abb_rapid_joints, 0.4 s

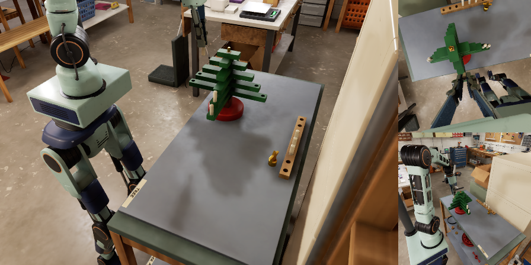R joints -40 3 5 112 -7 59 46, 340 277 297, 15 1 -99, 6 -100 0, 12. Torso joints 438. Base. Camera 750 -615 707, -33 69 -64, 91 42 -1
MoveAbsJ [-40.4,3.0,5.3,112.0,-6.8,58.9,45.5], vmax, fine, tool0;
g_MoveTo 11.6;
Set_torso [437.6];
Set_base [0.0,0.0,0.0];

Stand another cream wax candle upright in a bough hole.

MoveAbsJ [-44.1,5.7,8.3,122.0,-9.3,47.4,56.7], vmax, fine, tool0;
g_MoveTo 8.0;
Set_base [0.0,0.2,0.0];
